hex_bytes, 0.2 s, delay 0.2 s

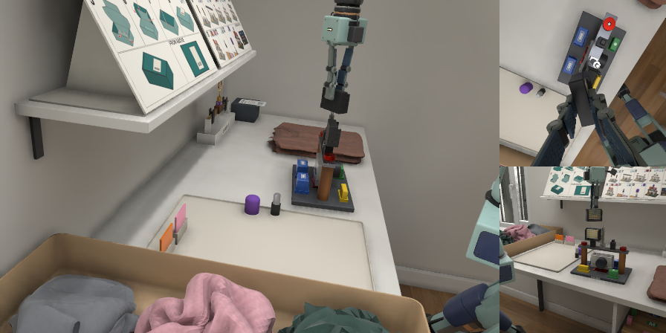R 243 222 1094, 1 100 -1, 85 0 53, 21. Base. Camera 530, 3 38 92, 100 -9 0

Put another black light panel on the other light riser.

96D8CC7F780980DA9DEDB800800800
